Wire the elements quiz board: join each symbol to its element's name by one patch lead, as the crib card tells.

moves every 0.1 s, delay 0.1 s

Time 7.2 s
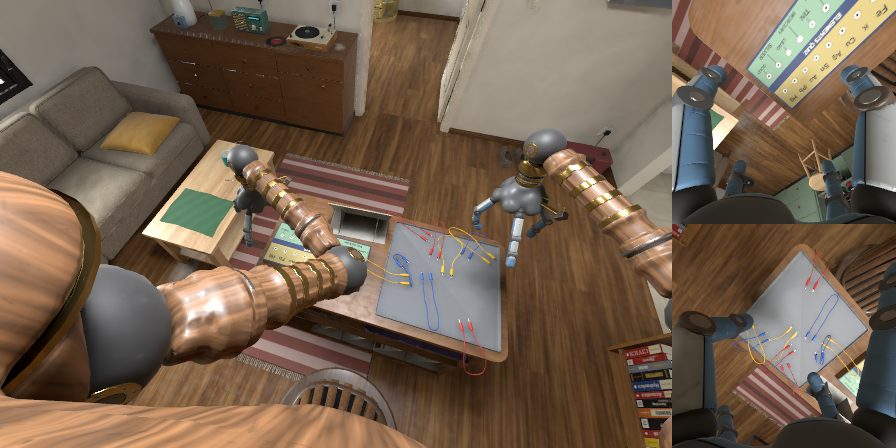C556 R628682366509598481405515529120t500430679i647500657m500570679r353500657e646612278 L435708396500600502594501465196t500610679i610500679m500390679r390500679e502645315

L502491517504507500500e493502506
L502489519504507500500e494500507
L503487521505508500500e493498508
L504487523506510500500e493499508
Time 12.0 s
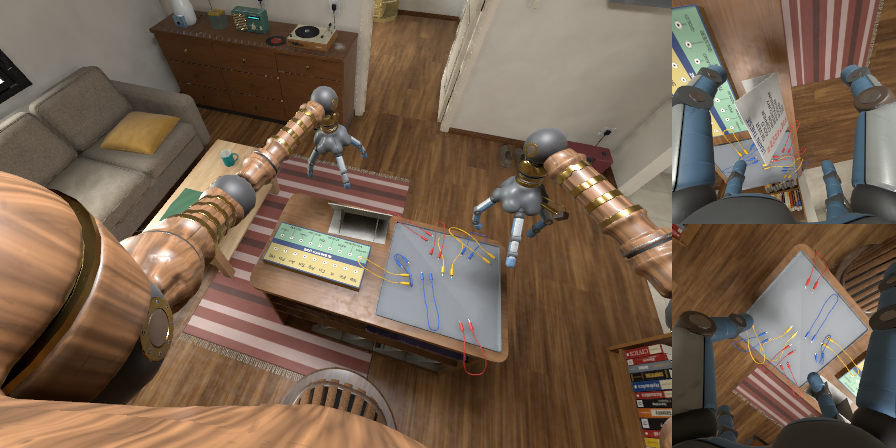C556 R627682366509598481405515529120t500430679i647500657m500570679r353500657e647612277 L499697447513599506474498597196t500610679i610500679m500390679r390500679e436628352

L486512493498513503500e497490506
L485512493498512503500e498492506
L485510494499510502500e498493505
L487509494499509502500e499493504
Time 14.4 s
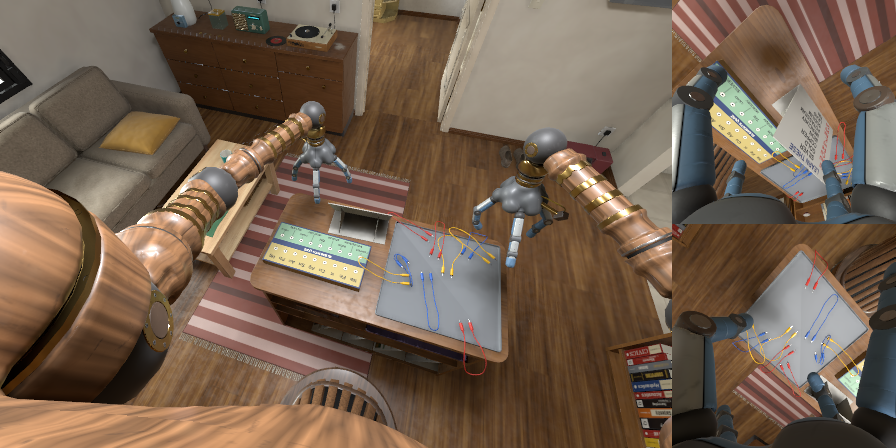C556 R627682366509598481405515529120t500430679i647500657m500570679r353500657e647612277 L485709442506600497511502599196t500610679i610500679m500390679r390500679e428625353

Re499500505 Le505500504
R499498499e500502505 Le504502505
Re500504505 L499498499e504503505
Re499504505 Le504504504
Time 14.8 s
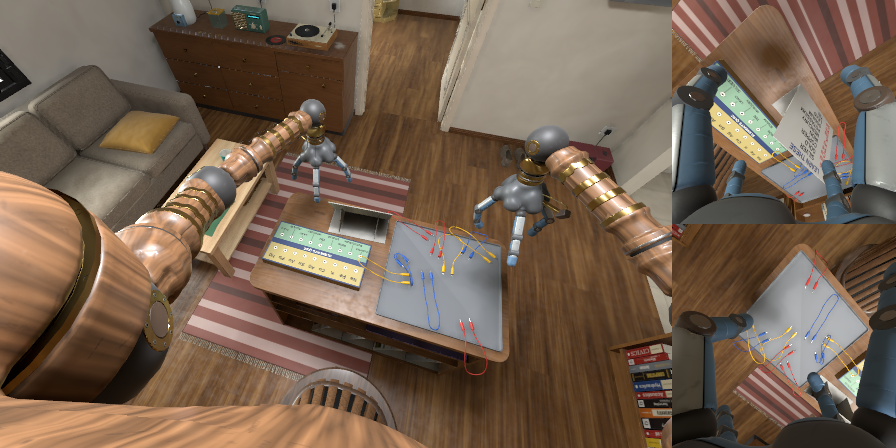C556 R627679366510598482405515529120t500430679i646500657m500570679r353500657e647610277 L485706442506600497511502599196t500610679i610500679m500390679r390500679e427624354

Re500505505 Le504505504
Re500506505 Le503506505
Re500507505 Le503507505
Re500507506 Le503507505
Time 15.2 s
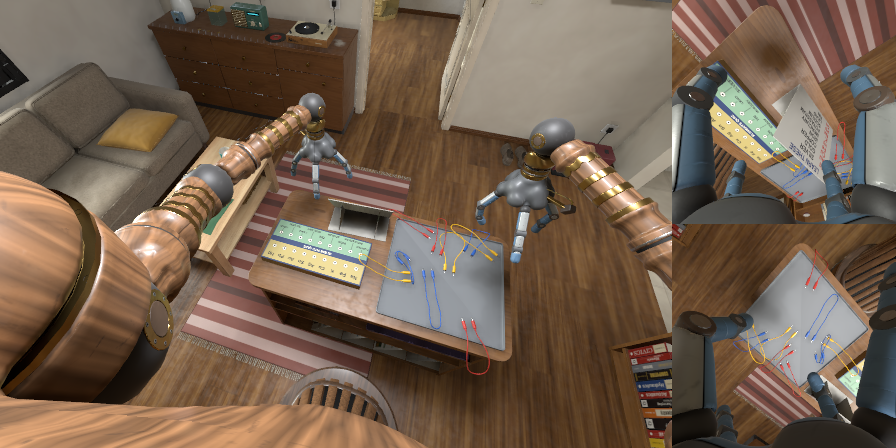C556 R627674366510598482405515529120t500430679i646500657m500570679r353500657e648608278 L485700442506600497511502599196t500610679i610500679m500390679r390500679e426623354

Re500508506 Le503508505
Re500509506 Le503509506
Re500509506 Le502509506
R500498499e501509506 Le502510506
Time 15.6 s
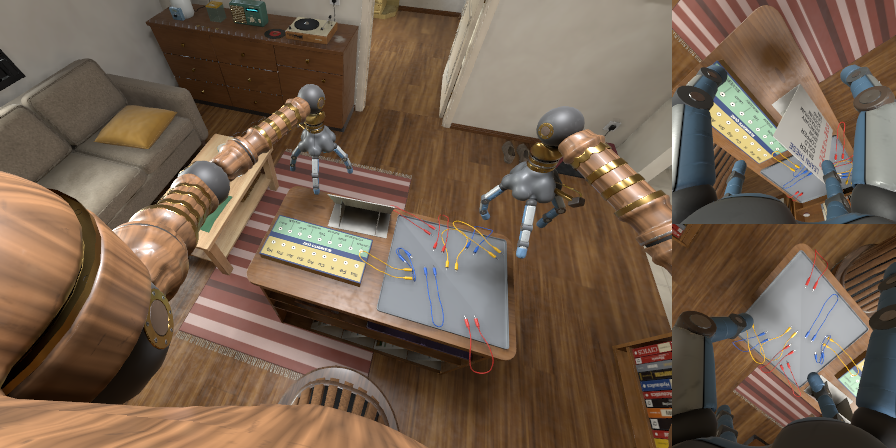C556 R627666366510598482405515529120t500430679i646500657m500570679r353500657e650605278 L485693442506600498511502599196t500610679i610500679m500390679r390500679e424620355

Re500510506 Le503511506
Re500511506 Le503510506
Re500510507 Le503509506
Re500509507 Le503510506
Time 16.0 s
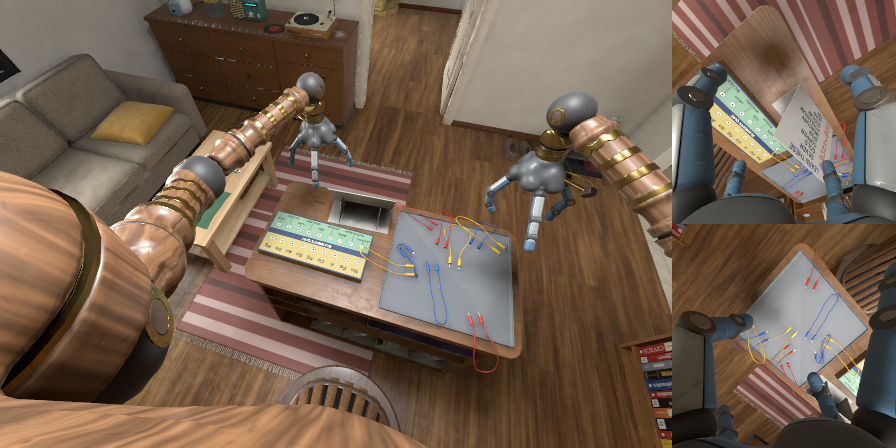C556 R628658366510598482405515529120t500430679i646500657m500570679r353500657e651601279 L485684442506600498511502599196t500610679i610500679m500390679r390500679e422618356

Re500509507 Le503510506
Re500510507 Le503510506
Re500510507 Le504510506
Re499510507 Le504510506
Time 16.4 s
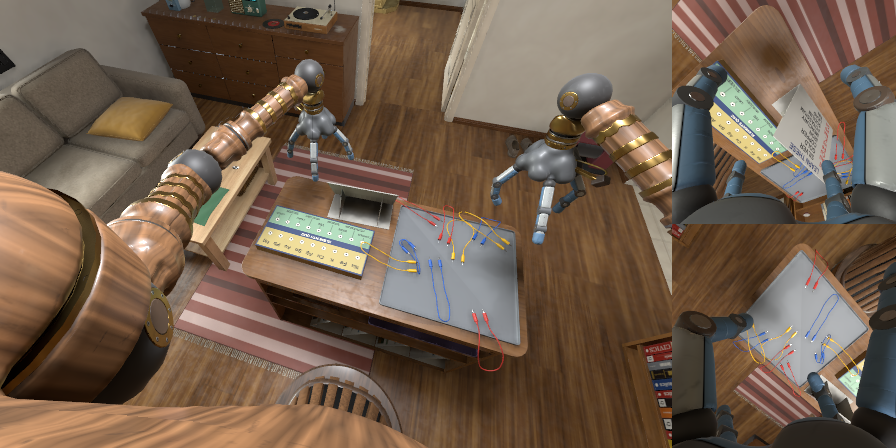C556 R628648366510598482405515529120t500430679i646500657m500570679r353500657e652597280 L485676442506600498511502599196t500610679i610500679m500390679r390500679e421615358

Re499509507 Le504509506
Re500506506 Le504509506
Re501503506 Le504508506
Re502502506 Le504508506
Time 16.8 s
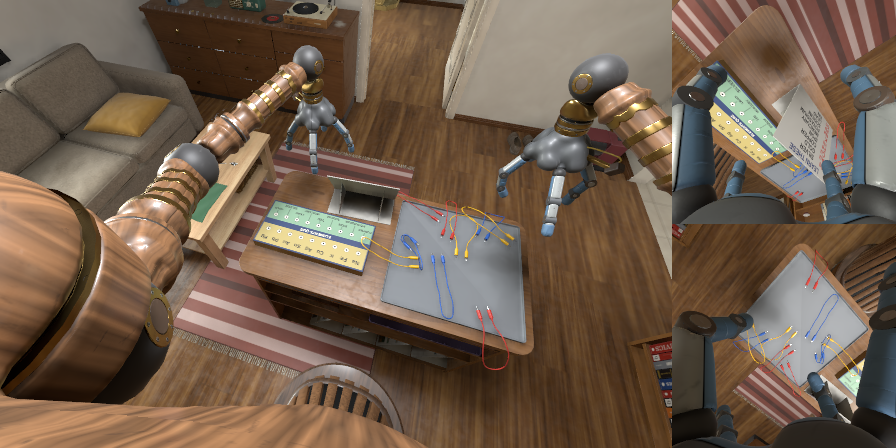C556 R628640366510598482405515529120t500430679i646500657m500570679r353500657e653591281 L485667442506600497511502599196t500610679i610500679m500390679r390500679e420611359

Re502501505 Le504509506
Re501502505 Le504509506
Re501501505 Le505509506
Re500502505 Le505509506
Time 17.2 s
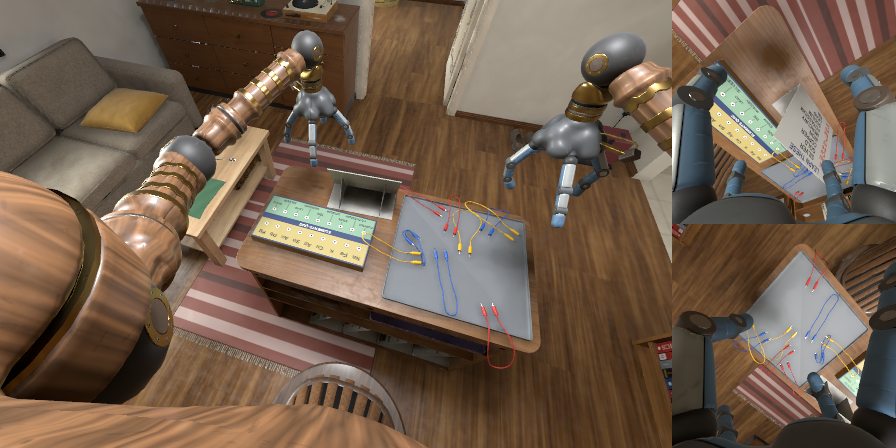C556 R628631366510598482405515529120t500430679i646500657m500570679r353500657e654583282 L485658442506600498511502599196t500610679i610500679m500390679r390500679e419608361

Re500502505 Le505508506
Re500502505 Le504508506
Re500503505 Le505508506
Re499503505 Le505508506
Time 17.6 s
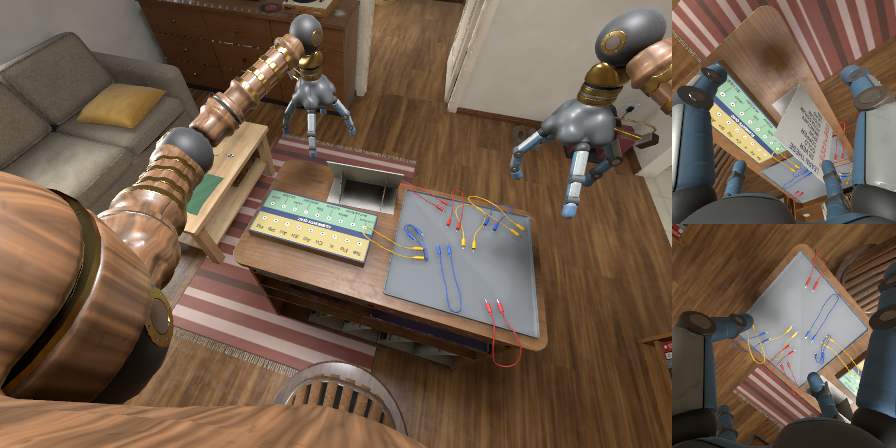C556 R628623366510598482405515529120t500430679i646500657m500570679r353500657e655575283 L485649442506600497511502599196t500610679i610500679m500390679r390500679e419603362

Re499503505 Le505508505
Re498503504 L499500499e505507505
R499500498e498502504 Le505505505
Re498502504 Le505504504
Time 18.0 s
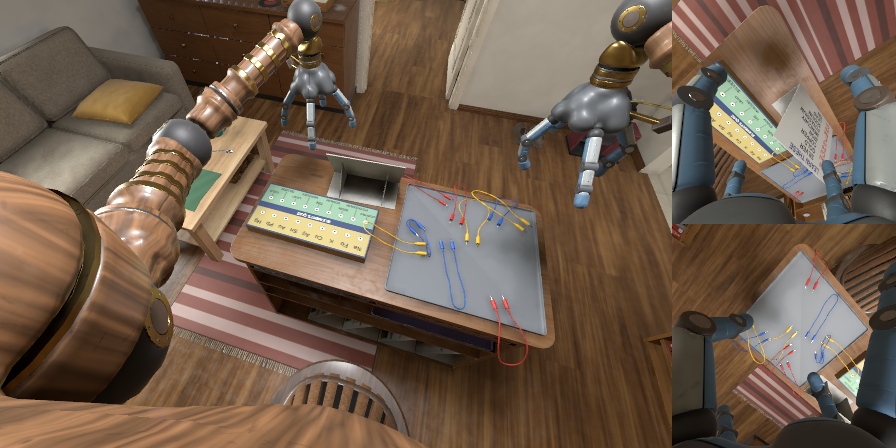C556 R628615366510598482405515529120t500430679i646500657m500570679r353500657e656569283 L485642442506600497511502599196t500610679i610500679m500390679r390500679e419600364

Re498502504 Le505504504
hold
R500500499e498502504 Le505502503
hold
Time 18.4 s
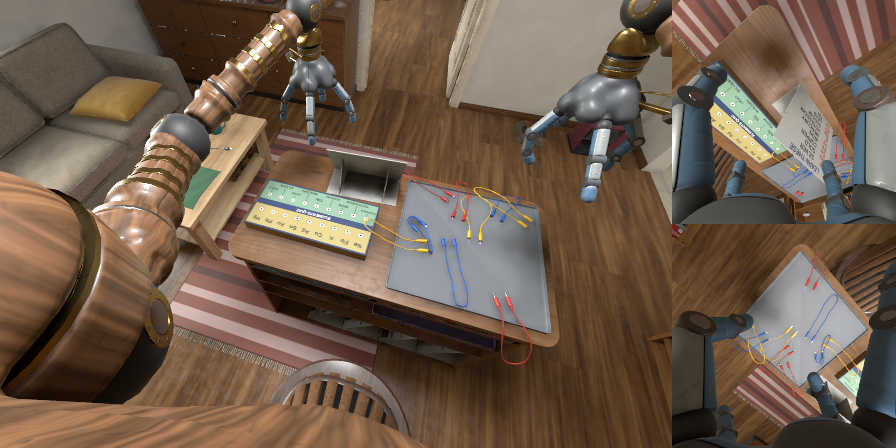C556 R628611366510598482405515529120t500430679i646500657m500570679r353500657e656565283 L485638442506600497511502599196t500610679i610500679m500390679r390500679e419598364

Re497502504 Le505502503
hold
hold
hold
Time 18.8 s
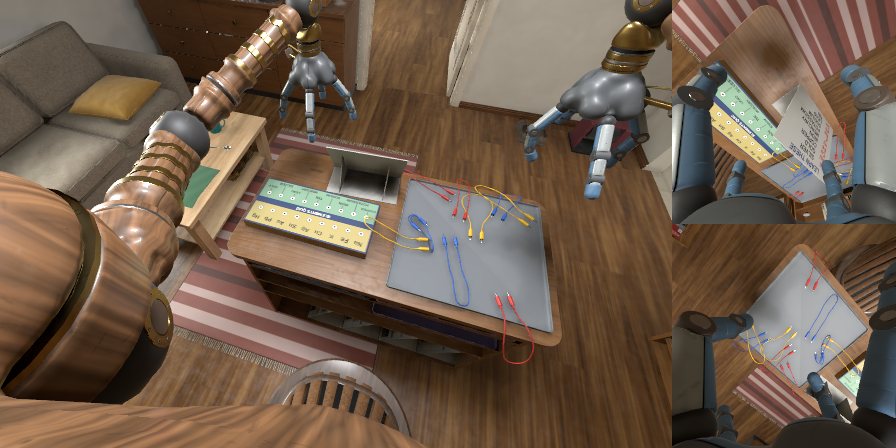C556 R628610366509598481405515529120t500430679i646500657m500570679r353500657e656564283 L485636442506600497511502599196t500610679i610500679m500390679r390500679e419597365

hold
R495503493501500500500t500503500m500497500e502495497 L501498493499499499500t500497500i497500500m500503500r503500500e499496501
R489506485t500508500m500492500e506488490 L503495486498497498500t500492500i491500500m500509500r509500500e492492500
R483511475502500501500t500512500m500488500e510481482 L505491476498495496500t500488500i488500500m500512500r512500500e484492498
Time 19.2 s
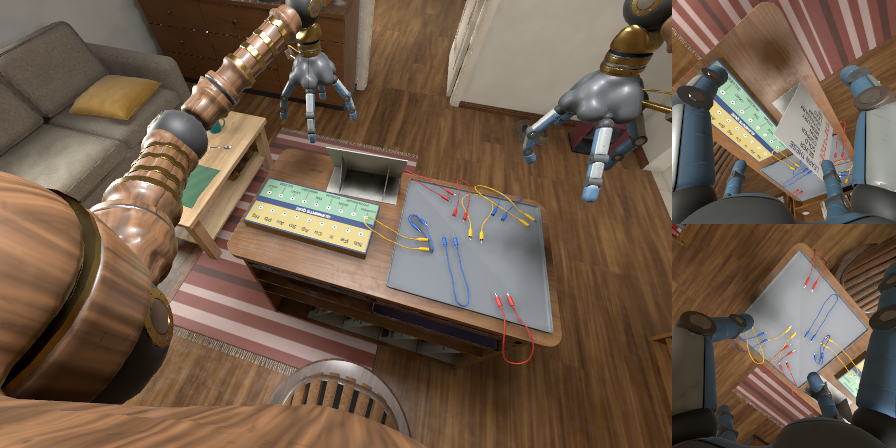C556 R625611363510598482405515529114t500433679i646500657m500567679r353500657e657561280 L485636439507600496509503600192t500606679i606500679m500394679r394500679e416596364

R478517469503500502500t500512500m500488500e511474476 L508489468497493495500t500490500i489500500m500511500r511500500e481491497
R476522465503500502500t500512500m500488500e510474476 L509490464495492494500t500492500i489500500m500511500r511500500e479491496
R477526465502500502500t500512500m500488500e509492479 L510492463494492494500t500495500i489500500m500511500r511500500e479490495
R478531468502500503500t500512496m500488497e509513483 L510494462494492493500t500495500i489500500m500511500r511500500e478490494
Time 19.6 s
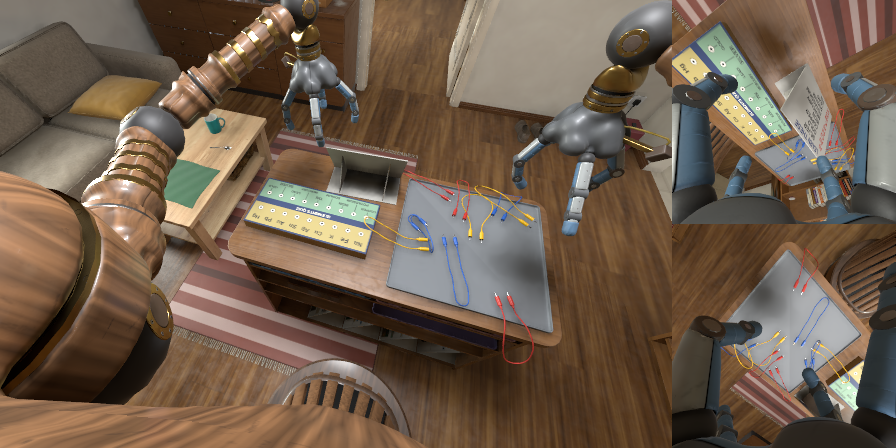C556 R616621350509599486405513529084t500449679i646500657m500552679r353500657e663552269 L490632425515599492498508600165t500594679i591500679m500409679r409500679e406592362

R479534471503500503500t500512491m500488492e509522485 L511495462494491493500t500494500i489500500m500511500r511500500e480499492
R480537473503500503500t500511489m500489490e507525486 L511498461494491493500t500492500i489500500m500511500r511500500e486512490
R482538474502500503500t500512488m500489487e506527487 L511500461495492493500t500492500i489500500m500511500r511500500e495511495
R483540476502500502500t500512492m500488491e505528489 L510502461495492493500t500491500i488500500m500512500r512500500e491523488
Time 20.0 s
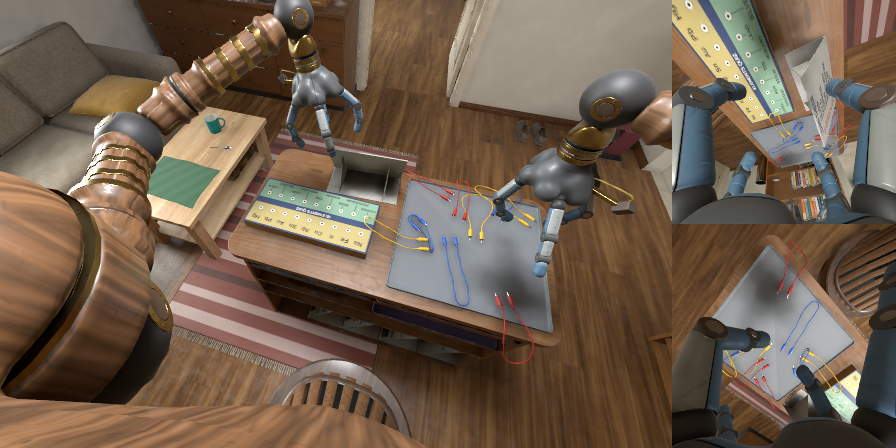C556 R607638338505599491405508530053t500464667i646500657m500537668r354500657e666562262 L496631408525596488486516598143t500585679i578500679m500422679r422500679e397594357

R485542478503500502500t500508496m500489495e504529488 L509504461495492493500t500491500i488500500m500512500r512500500
R486543480503500502500m500490498e502528490 L510506462494492493500t500491500i488500500m500512500r512500500
R488543482503500502500m500489499 L510507463494492494500t500491500i488500500m500512500r512500500
R489545485503500502500t500502500m500494500 L510510462494492494500t500491500i488500500m500512500r512500500
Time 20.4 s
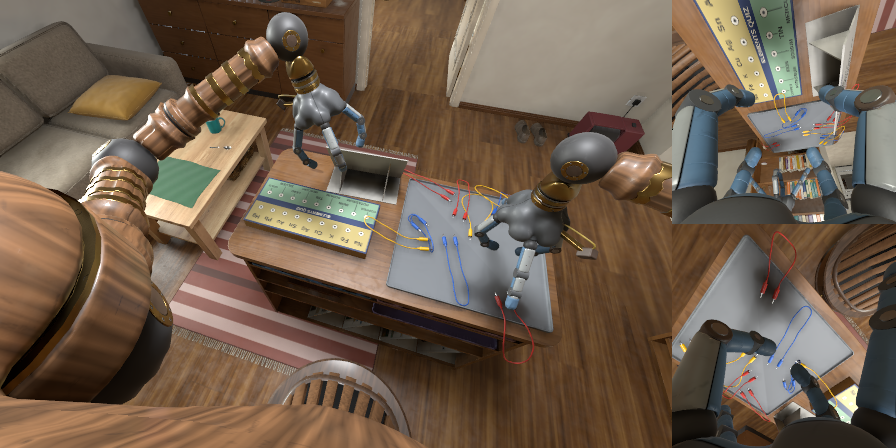C556 R601657330503600495405504530032t500472663i646500657m500524663r354500657e668574256 L500633392536592486475524594118t500574679i564500679m500436679r436500679e392607350

R491546487503500501500t500505500m500495500 L510512463495492494500t500489500i488500500m500512500r512500500
R493545489503500501500t500506500m500496500 L509513465495492494500t500488500i487500500m500513500r513500500
R495542492503500501500t500505500e497526492 L509513467495493494500t500488500i487500500m500513500r513500500e496527479
R497532495502500501500t500505500e497519495 L507511475496495496500t500487500i487500500m500513500r513500500
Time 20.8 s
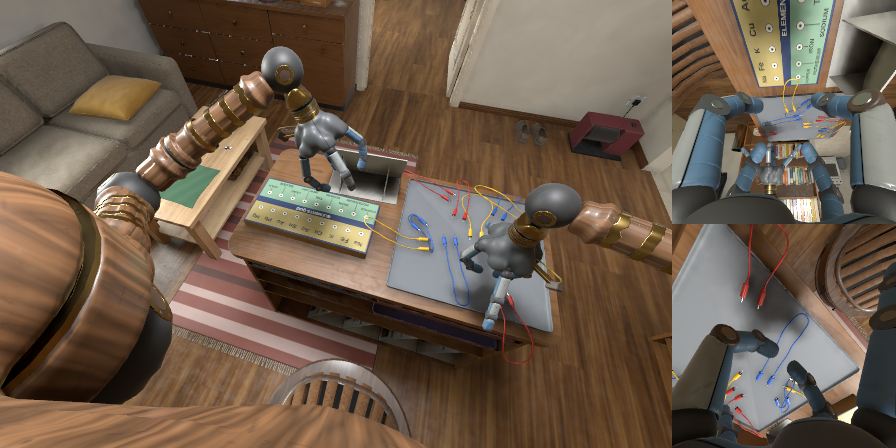C556 R597678326501600499405501530021t500478663i646500657m500519663r354500657e667587252 L505639376546587485466533588089t500560679i549500679m500451679r451500679e389620340

R499521497t500502499i499500501m500497499r501500501e498513497 L503508484497496497500t500487500i487500500m500513500r513500500
R500510499t500505496i497500503m500492495r503500503e499507499 L501503492t500487500i494500500m500506500r506500500
R500502500501500500500t500502499i499500500m500498499r501500500e500501500 Lt500487500i494500500m500506500r506500500
Rt500504498i498500502m500496497r502500502e500499501 Lt500487500
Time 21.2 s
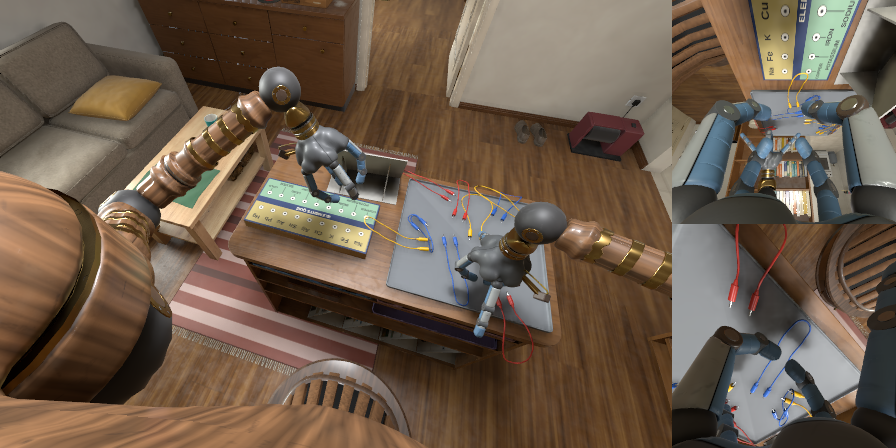C556 R597684325500600500405500530010t500483661i644500659m500513660r356500659e667591251 L506641372549586484463537586062t500543679i538500679m500462679r462500679e389624337

Rt500500502i502500498m500504503r498500498 L500500499t500493497i486500495m500514495r514500495
Lt500498500i498500500m500502500r502500500
Lt500499500i501500500m500499500r499500500
R500499499i502500498r498500498 Li505500502r495500502
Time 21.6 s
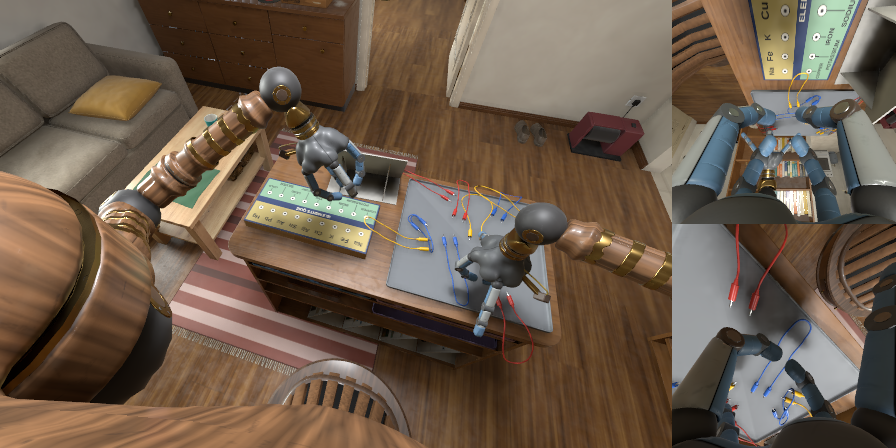C556 R597684325500600500405500530014t500483662i644500660m500516663r356500660e667591251 L506641372549586484464537586049t500537679i532500678m500468678r468500678e389624337

R501499499 L499500499
Lt500499500
hold
hold
R499509499
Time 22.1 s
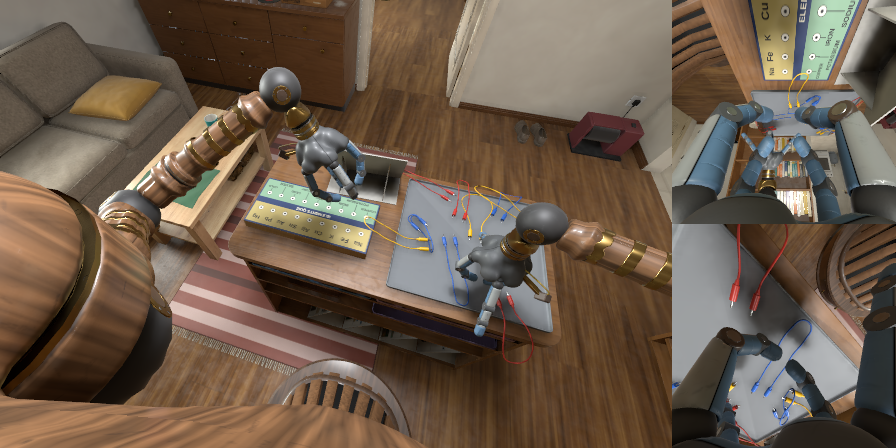C556 R598684325500600500405500530014t500483663i643500660m500517663r356500660e667590250 L506642372549586484464537586050t500535679i534500679m500465679r466500679e389624337

R499518498500499500500
R499524498
R499527499500499500500
R499528498500498500500
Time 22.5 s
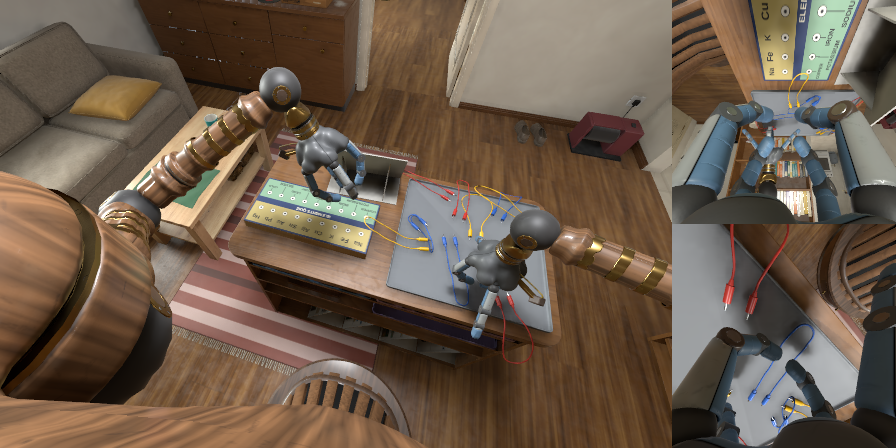C556 R597692325500600500404500529014t500483663i644500660m500517663r356500660e665596251 L506642372549586484464537586050t500535679i534500679m500465679r466500679e389624337

R499525499
R499519499
R499512499
R500506499
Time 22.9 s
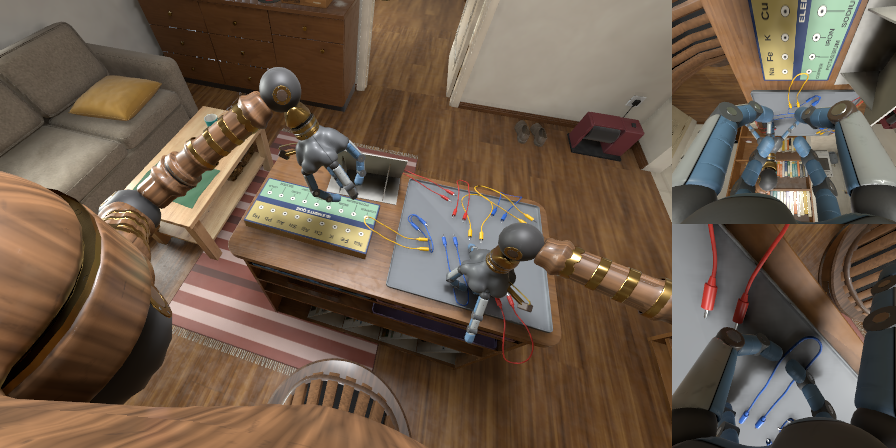C556 R597703325500600500404500527013t500483662i644500660m500516662r356500660e663601251 L506642372549586484464537586050t500535679i534500679m500465679r466500679e389624337

Rt500499501
Rm500502502
R500503499500499500500t500498502
hold
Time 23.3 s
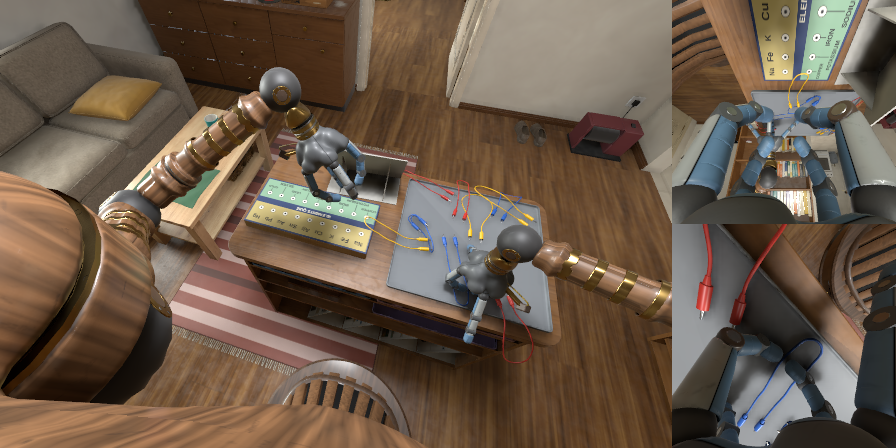C556 R597703325500600500404500527012t500484661i644500660m500516661r356500660e664601251 L506642372549586484464537586050t500535679i534500679m500465679r466500679e389624337

R500503499500500500500t500498503m500503503
hold
R501502499
R500501499t500497504m500504504
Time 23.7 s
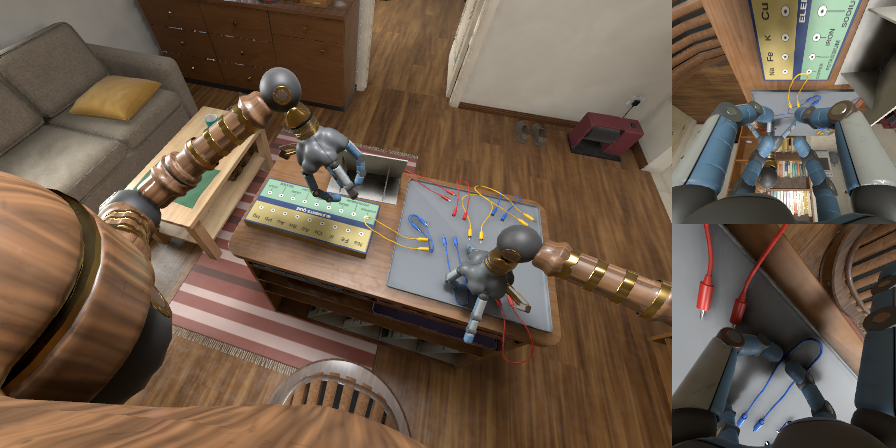C556 R597703325500600500404500527012t500484662i644500660m500516662r356500660e664601251 L506642372549586484464537586050t500535679i534500679m500465679r466500679e389624337

R500501499
hold
L500499499
Rt500496503
Rt500501502m500500502
Rt500504501m500496501
Rr498500498
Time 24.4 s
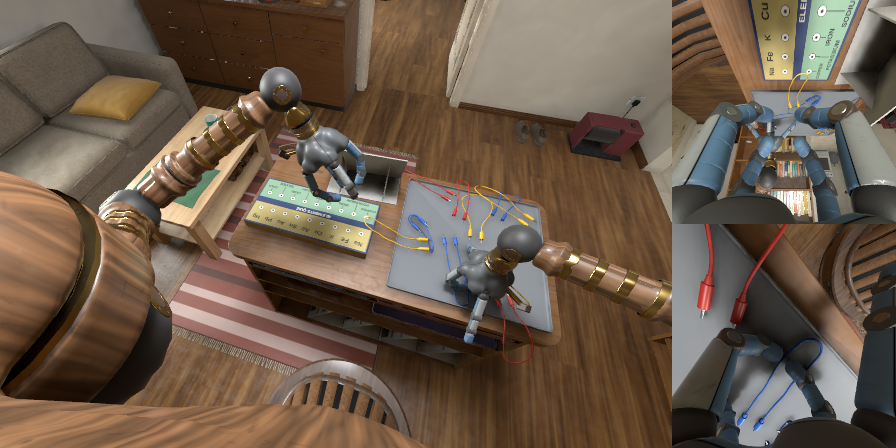C556 R597702325500600500404500527012t500485663i644500660m500516663r356500660e664601251 L507642372549586484464537586050t500535679i534500679m500465679r466500679e389624337

Rt500505500m500495500
Rt500504501m500496501
Rt500504501m500496501r497500497
Rt500503501m500496501
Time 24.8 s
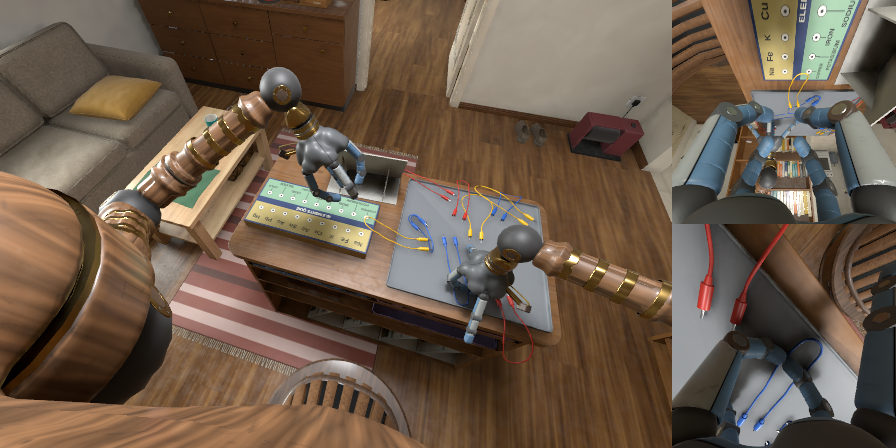C556 R597703325500600500404500527000t500492662i644500660m500510662r357500661e664601251 L506642372549586484464537586050t500535679i534500679m500465679r466500679e389624337

Rt500504501i502500498m500495502
Rt500505500m500497501
Rt500502499m500497498r497500497
Rt500505496i500500499m500493495r499500499
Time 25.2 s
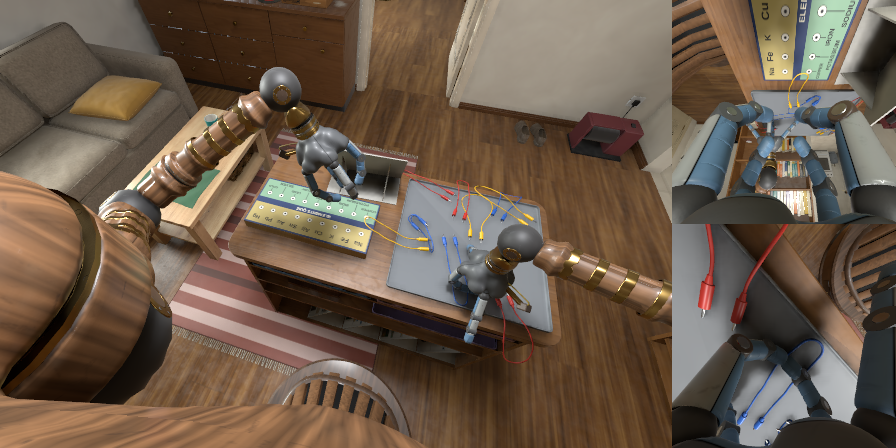C556 R597702325500600500404500527000t500493664i643500661m500508664r358500661e664601251 L507642372549586484464537586050t500535679i534500679m500465679r466500679e389624337

Rt500507494i496500503m500489492r504500503
R500502499i493500506r507500505
R500497499i494500505r507500505 L501498500
R500490500i495500503m500490493r506500504 L502497500501499500500
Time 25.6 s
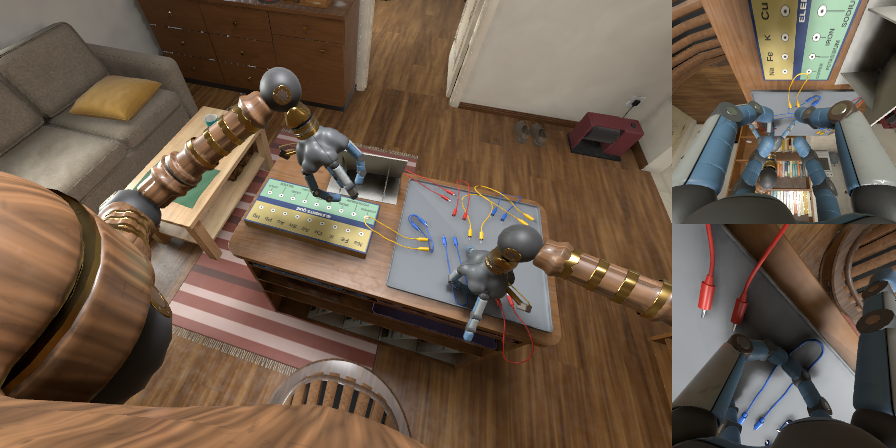C556 R597702325500600500404500527000t500493664i635500667m500508664r364500666e664601251 L507641372549586484464537586050t500535679i534500679m500465679r466500679e389624338

R499478505500500501500i496500503r504500503
R497468510500500502500i497500502
R495461517500500502500r498500498e502481515
R494458524500501502500e500478522
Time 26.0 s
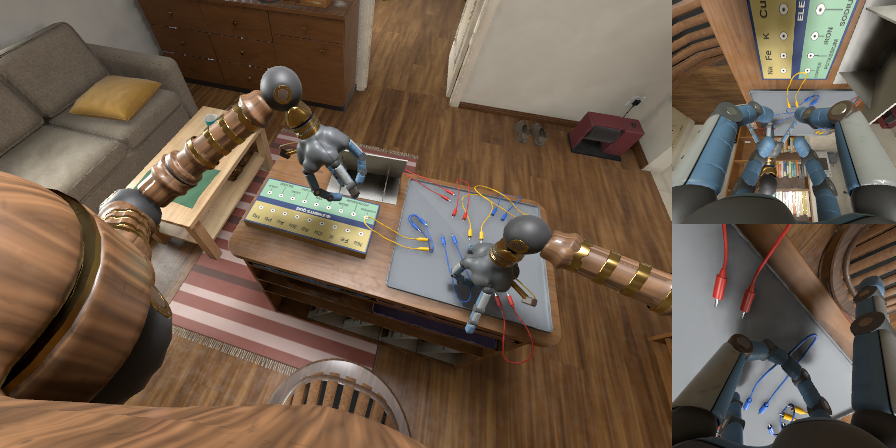C556 R596691329498600501404498527000t500493664i629500671m500508664r372500672e665594253 L507641373549586485463536586050t500535679i534500679m500465679r466500679e389624338

R493457528500501502500
R493457528500500502500i499500501
R493456526501500502500r495500497
R494454524501500502500i499500500
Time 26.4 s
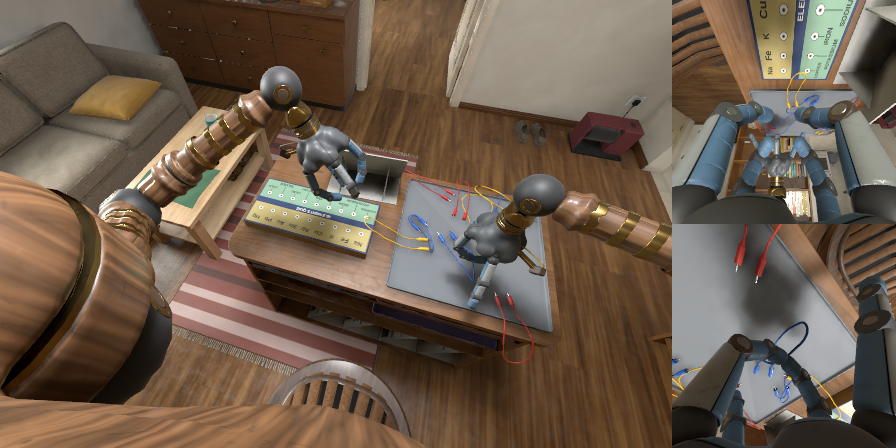C556 R593672341495600501404495527000t500493664i629500671m500508664r377500675e664586263 L507641372549586485463536586050t500535679i534500679m500465679r466500679e389624337

R495453522501500502500e497478518
R494453520501500502500e496477518
R494452519501500502500e496478516
R495451517500500502500i506500496e496477515
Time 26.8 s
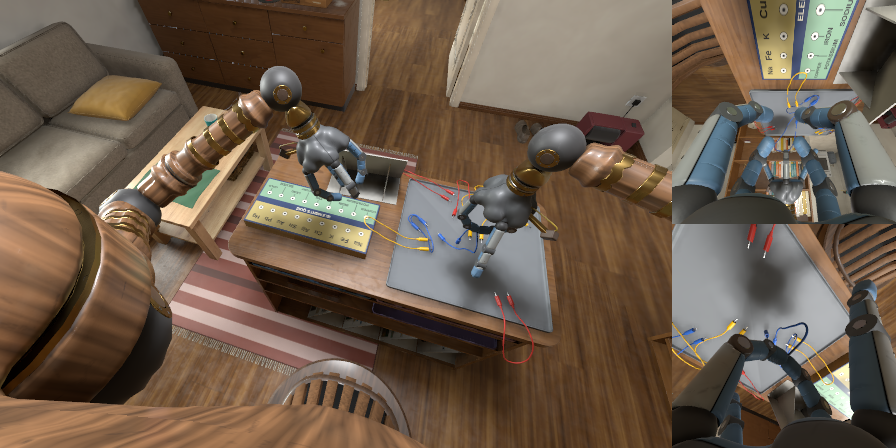C556 R591651351492600502404492528000t500493664i623500675m500508664r372500672e663575270 L507641372549586485463536586050t500535679i534500679m500465679r466500679e389624337

R496450514500500502500e496477513
R496450513501500502500e496477512 Le502499502
R495450511501500502500e496477511
R495449509500501502500e495476510
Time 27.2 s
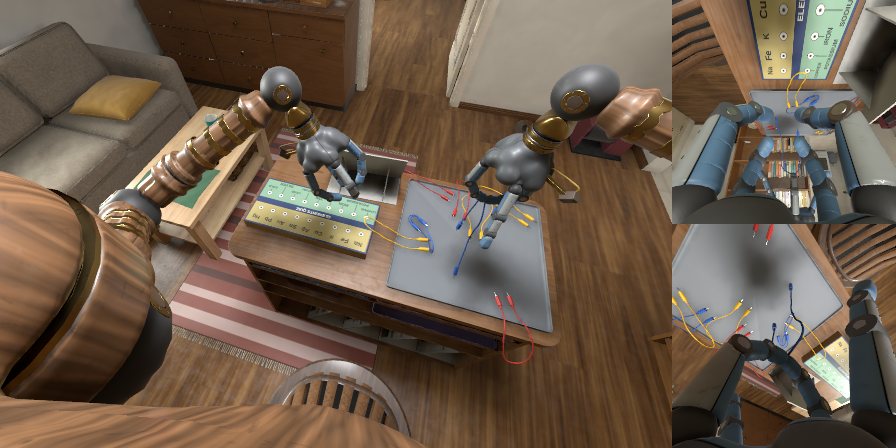C556 R589629357490599503405489528000t500493664i624500674m500508664r372500671e661564274 L507641372549586485463536586050t500535679i534500679m500465679r466500679e389624337

R495449508500501502500e495476509
R495449507501500502500e493476510
R493449506501500502500e493476509
R492449505500500502500e492478510
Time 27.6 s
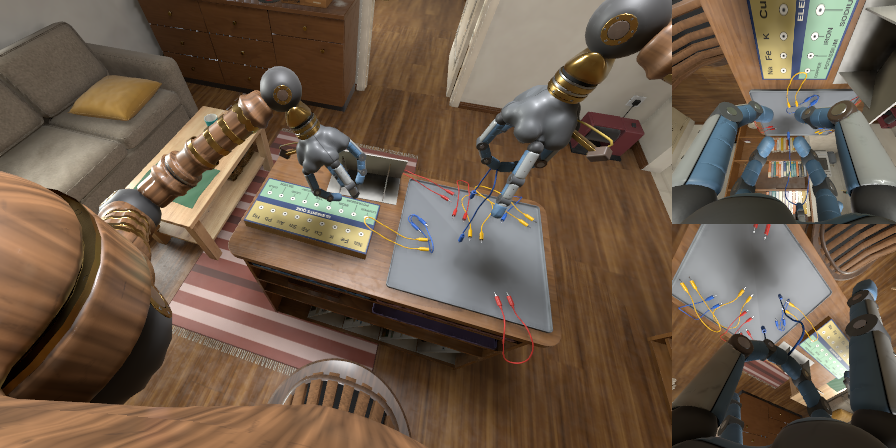C556 R586606361487599504405486528000t500493664i624500674m500508664r371500671e659552277 L507641372549586485463536586050t500535679i534500679m500465679r466500679e389624337

R489449504500500502500e490475511
R486451503501500502500e489475511
R479454502501500502500e486478515
R471458502500500502500e483480519
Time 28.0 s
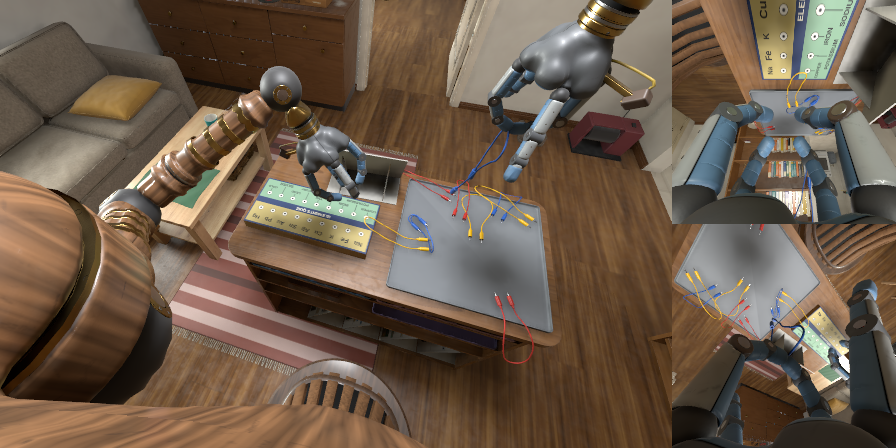C556 R581584363484599505406483528000t500493664i624500674m500508664r371500671e654541282 L507641372549586485463536586050t500535679i534500679m500465679r466500679e389624337

R462469502500500502500e481483522
R454482503501500502500e479487524
R450493504501500502500e478494526
R450501504501501503500e477500528
